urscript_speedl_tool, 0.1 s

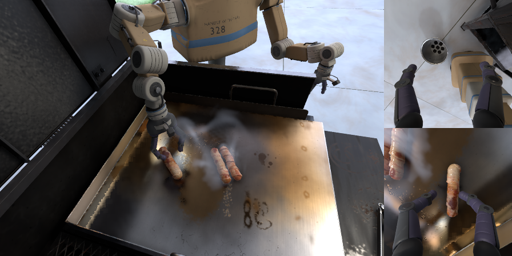R -103 560 440, 15 97 -19, -87 4 -48, 44, tips 0 -31 146, 0 30 147. L 561 695 862, 0 100 0, -88 0 -48, 126, tips 0 75 146, 0 -74 147. Camera 806, -5 71 70, 100 6 0

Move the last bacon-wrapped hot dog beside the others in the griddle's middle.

speedl(in_tool([-0.015, 0.022, -0.002, -0.04, -0.09, -0.05]), a=5) # right
rq_move(165) # right
set_thumb([0.000, 0.000, 0.000]) # right
set_index([0.000, 0.000, 0.000]) # right
speedl(in_tool([0.000, 0.000, 0.000, 0.00, 0.00, 0.00]), a=5) # left
rq_move(0) # left
set_thumb([0.000, 0.000, 0.000]) # left
set_index([0.000, 0.000, 0.000]) # left
